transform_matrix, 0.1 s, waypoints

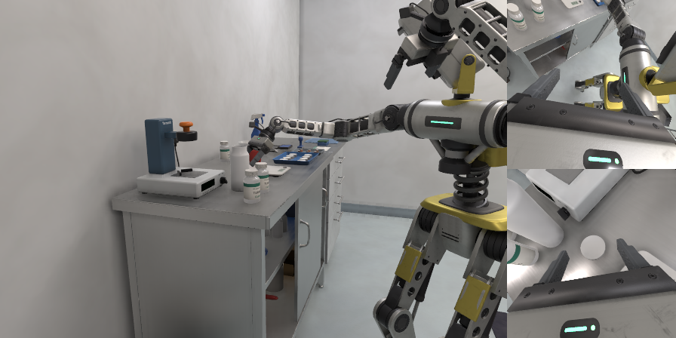R 478 -614 979, 71 8 -69, 11 -99 0, 89. L 311 56 1289, -27 -70 -66, -96 15 23, 110. Camera 1023 721 1257, -39 -90 -21, -92 40 -2
right matrix: 0.690 0.114 0.714 0.478 0.078 -0.994 0.083 -0.614 0.719 -0.002 -0.695 0.979; gripper: 0.089
left matrix: 0.062 -0.961 -0.271 0.311 -0.701 0.152 -0.697 0.056 0.711 0.233 -0.664 1.289; gripper: 0.110

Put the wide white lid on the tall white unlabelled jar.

right matrix: 0.686 0.116 0.718 0.481 0.083 -0.993 0.081 -0.613 0.722 0.004 -0.692 0.976
